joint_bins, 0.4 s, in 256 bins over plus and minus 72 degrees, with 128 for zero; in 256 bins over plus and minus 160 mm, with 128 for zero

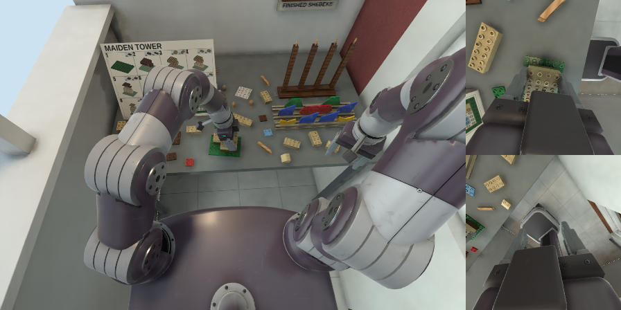R joints 35 -10 36 116 0 37 0, 278 -343 220, 1 0 -100, -58 -82 0, 71. L joints -22 41 35 71 27 31 -99, 462 -32 50, -2 -24 -97, -99 14 -1, 63. Torso joints 688. Base. Camera 2 -5 785, 47 -3 -88, -6 -100 0

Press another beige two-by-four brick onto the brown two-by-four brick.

128 128 128 128 128 128 128 191 128 127 131 128 134 124 121 144 128 128 128 128
